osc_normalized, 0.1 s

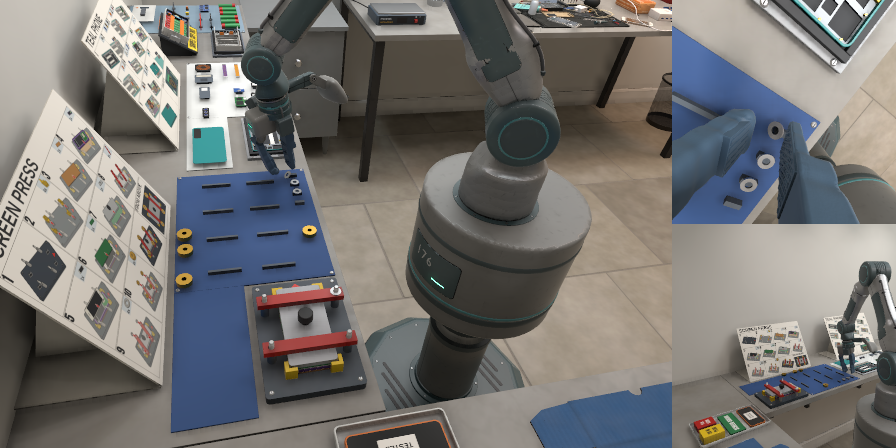R 350 -318 37, -20 0 -98, -98 -3 20, 26. Base. Camera 754 540 657, -41 -65 -64, -87 49 6

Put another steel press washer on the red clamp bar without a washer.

[0.005, 0.011, -0.005, 0.004, 0.000, -0.230, 0.41, 0.000, 0.000, 0.000]
